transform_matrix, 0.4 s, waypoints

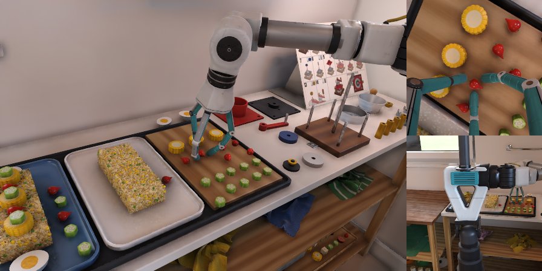R 572 -287 31, 20 -2 -98, -98 10 -20, 28, tips 0 -21 200, 18 10 199, -18 10 200. Camera 112 162 458, 61 -60 -51, -66 -75 9
matrix: -0.097 -0.975 0.197 0.572 -0.995 0.095 -0.019 -0.287 0.000 -0.198 -0.980 0.031; gripper: 0.028; thumb: 0.000 -0.021 0.200; index: 0.018 0.010 0.199; middle: -0.018 0.010 0.200

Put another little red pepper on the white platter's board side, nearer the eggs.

matrix: -0.096 -0.975 0.199 0.573 -0.995 0.095 -0.019 -0.287 -0.001 -0.200 -0.980 0.029; gripper: 0.020; thumb: 0.000 -0.016 0.200; index: 0.014 0.008 0.199; middle: -0.014 0.008 0.199
